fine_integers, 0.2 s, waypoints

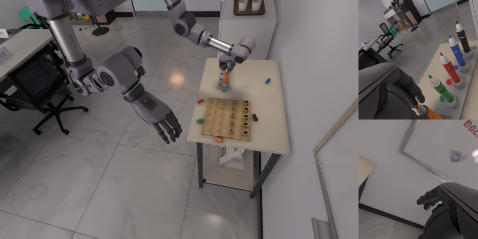R 380 -280 357, 0 0 -100, 100 0 0, 96, tips 15 -12 123, 26 105 124, 5 106 125, -16 106 122, -40 102 103. L 378 369 135, 0 0 -100, 95 -32 0, 20, tips 15 -29 125, 22 -64 125, 5 -64 126, -11 -40 66, -27 -37 59. Base. Camera 658 -564 849, -38 51 -77, 87 49 -10
37974,-28028,35697,22216,22188,-47,9600,1501,-1206,12306,2592,10543,12444,500,10633,12532,-1610,10619,12174,-3972,10203,10318,37776,36944,13450,-25491,-18301,22,1998,1496,-2936,12463,2199,-6422,12529,500,-6446,12574,-1128,-3975,6588,-2703,-3750,5909,0,0,0

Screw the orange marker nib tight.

37977,-28030,35702,22216,22188,-48,9600,1499,-1201,12307,2591,10539,12445,500,10631,12533,-1610,10615,12175,-3972,10200,10320,37795,36942,13462,-25650,-18078,21,1705,1496,-3236,12463,2199,-6222,12529,500,-6146,12574,-1141,-4005,6562,-2713,-3768,5899,-1,-16,1
